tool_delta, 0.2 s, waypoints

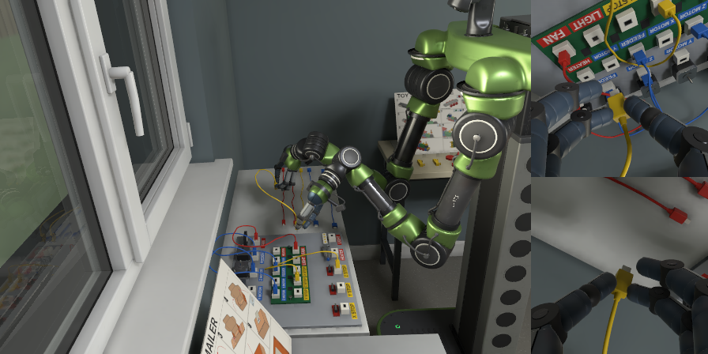R -8 727 1441, -46 88 14, 39 34 -86, 11, tips 0 -11 145, 12 23 146, -12 12 144. L 51 716 1138, -53 85 -3, -43 -30 -85, 12, tips 0 12 145, 12 -23 147, -12 -11 144. Base. Camera 877, -3 44 90, 100 8 0

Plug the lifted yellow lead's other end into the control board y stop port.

R500500500500500500489t500517492i500500500m500476487 L500500500500500500488t500484492i500500500m500524487 B459537500
